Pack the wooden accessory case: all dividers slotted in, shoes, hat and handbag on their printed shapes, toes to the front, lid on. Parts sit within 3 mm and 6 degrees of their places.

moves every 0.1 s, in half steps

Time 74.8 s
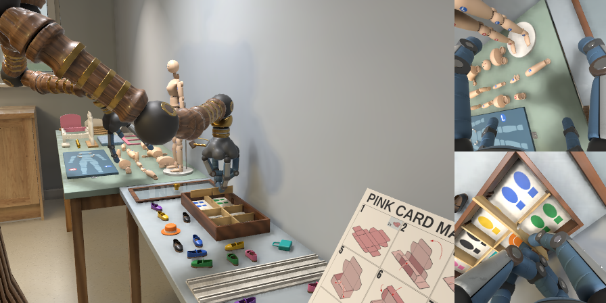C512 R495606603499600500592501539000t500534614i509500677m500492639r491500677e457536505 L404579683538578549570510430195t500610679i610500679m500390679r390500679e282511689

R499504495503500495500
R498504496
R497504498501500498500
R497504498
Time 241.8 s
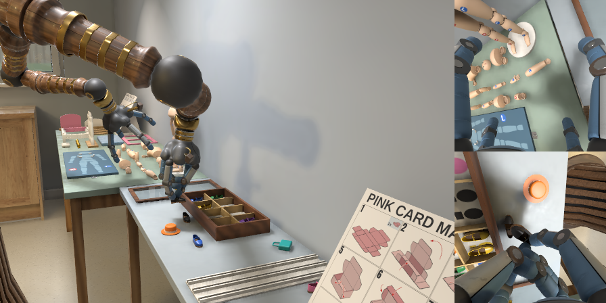C512 R459602570483598495412487546000t500535615i511500675m499492640r488500675e474509471 L404579683538578550570510430195t500610679i610500679m500390679r390500679e282511689

R537500492490576478500e496510495
R537498492493576477500
R536498494496576476500
R536498494498576476500
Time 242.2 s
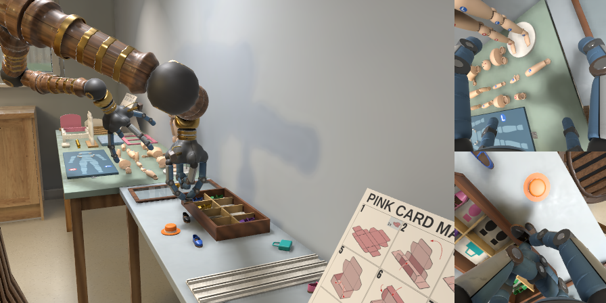C512 R470602568499600495459504591000t500535614i511500675m499492639r488500675e472513469 L404579683538578549570510430195t500610679i610500679m500390679r390500679e282511689

R537498492503574476500
R537500492504574477500e485528491
R536500494507576476500e483530497
R537500492510576476500e478536494
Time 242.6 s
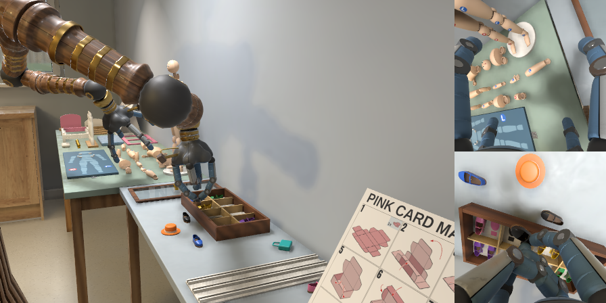C512 R479602567514599495516502599000t500535615i511500675m499492640r488500675e469519467 L404579683538578549570510430195t500610679i610500679m500390679r390500679e282511689

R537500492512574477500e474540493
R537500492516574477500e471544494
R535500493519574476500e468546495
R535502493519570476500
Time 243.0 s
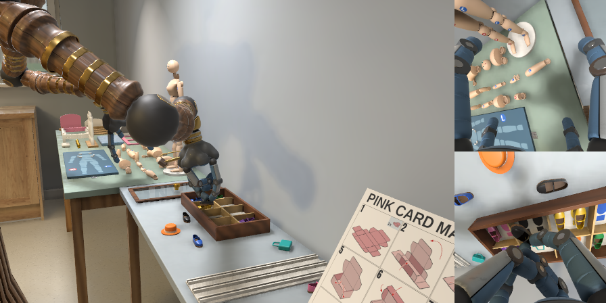C512 R487602566526596495561487578000t500535614i511500675m499492640r488500675e462529465 L404579683538578549570510430195t500610679i610500679m500390679r390500679e282511689

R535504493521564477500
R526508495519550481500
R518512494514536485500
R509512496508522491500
